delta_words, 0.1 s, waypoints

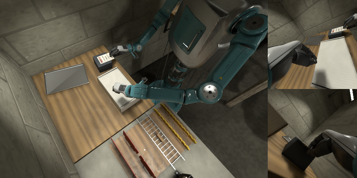R -120 819 751, -80 55 -23, -49 -83 -28, 3, tips 15 37 125, 21 56 126, 4 54 126. L -36 729 390, -6 97 25, 95 13 -29, 0, tips 15 -44 124, 21 -54 125, 4 -50 125. Base. Camera 899, 6 87 49, 100 -6 0

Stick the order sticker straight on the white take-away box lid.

R right 0 ccw 1 close 2t500506500i500496499m500497500 L right 0 tipaway 0 open 1t500497499i500502499m500501499 B500500500
